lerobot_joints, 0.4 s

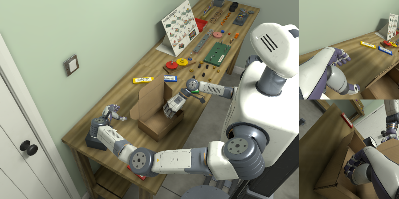R joints -12 27 -1 109 65 -64 -75, 409 -211 47, 26 9 -96, 28 94 17, 0, tips 15 44 122, 21 54 124, 4 55 124, -12 56 122, -28 58 109. L joints 57 10 -63 38 118 -54 -21, 639 -42 143, -45 -65 -61, -83 56 0, 70, tips 15 -4 124, 21 -89 125, 4 -89 125, -12 -90 121, -27 -90 109. Torso joints 873. Base. Camera 190 669 1136, 26 -63 -73, -92 -39 2
{"right_j1.pos": -12.3, "right_j2.pos": 27.1, "right_j3.pos": -1.4, "right_j4.pos": 109.3, "right_j5.pos": 65.0, "right_j6.pos": -64.3, "right_j7.pos": -74.5, "right_grip.pos": 0, "right_thumb_x.pos": 15.2, "right_thumb_y.pos": 43.8, "right_thumb_z.pos": 121.8, "right_index_x.pos": 20.8, "right_index_y.pos": 53.8, "right_index_z.pos": 124.3, "right_middle_x.pos": 4.0, "right_middle_y.pos": 54.6, "right_middle_z.pos": 124.0, "right_ring_x.pos": -12.2, "right_ring_y.pos": 56.5, "right_ring_z.pos": 121.8, "right_little_x.pos": -27.9, "right_little_y.pos": 58.1, "right_little_z.pos": 109.1, "left_j1.pos": 57.0, "left_j2.pos": 9.8, "left_j3.pos": -62.9, "left_j4.pos": 38.3, "left_j5.pos": 117.9, "left_j6.pos": -53.7, "left_j7.pos": -20.8, "left_grip.pos": 73, "left_thumb_x.pos": 14.6, "left_thumb_y.pos": -4.2, "left_thumb_z.pos": 124.1, "left_index_x.pos": 21.2, "left_index_y.pos": -88.8, "left_index_z.pos": 125.3, "left_middle_x.pos": 3.6, "left_middle_y.pos": -89.4, "left_middle_z.pos": 125.0, "left_ring_x.pos": -12.2, "left_ring_y.pos": -89.8, "left_ring_z.pos": 121.4, "left_little_x.pos": -27.2, "left_little_y.pos": -89.9, "left_little_z.pos": 108.9, "t1.pos": 873.2, "forward.pos": 0.0, "left.pos": 0.0, "turn_left.pos": 0.0}

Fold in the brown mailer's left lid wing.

{"right_j1.pos": -10.7, "right_j2.pos": 24.6, "right_j3.pos": -3.2, "right_j4.pos": 99.8, "right_j5.pos": 66.3, "right_j6.pos": -61.5, "right_j7.pos": -81.7, "right_grip.pos": 0, "right_thumb_x.pos": 15.2, "right_thumb_y.pos": 41.3, "right_thumb_z.pos": 122.8, "right_index_x.pos": 20.6, "right_index_y.pos": 53.9, "right_index_z.pos": 124.3, "right_middle_x.pos": 4.2, "right_middle_y.pos": 55.5, "right_middle_z.pos": 124.6, "right_ring_x.pos": -12.2, "right_ring_y.pos": 56.4, "right_ring_z.pos": 121.8, "right_little_x.pos": -27.8, "right_little_y.pos": 58.1, "right_little_z.pos": 109.1, "left_j1.pos": 57.6, "left_j2.pos": 8.0, "left_j3.pos": -62.5, "left_j4.pos": 34.6, "left_j5.pos": 118.3, "left_j6.pos": -54.7, "left_j7.pos": -22.5, "left_grip.pos": 73, "left_thumb_x.pos": 14.7, "left_thumb_y.pos": -4.1, "left_thumb_z.pos": 124.1, "left_index_x.pos": 21.1, "left_index_y.pos": -89.0, "left_index_z.pos": 125.3, "left_middle_x.pos": 3.6, "left_middle_y.pos": -89.6, "left_middle_z.pos": 125.0, "left_ring_x.pos": -12.2, "left_ring_y.pos": -90.2, "left_ring_z.pos": 121.4, "left_little_x.pos": -27.7, "left_little_y.pos": -92.0, "left_little_z.pos": 108.8, "t1.pos": 873.6, "forward.pos": 0.0, "left.pos": 0.0, "turn_left.pos": 0.0}
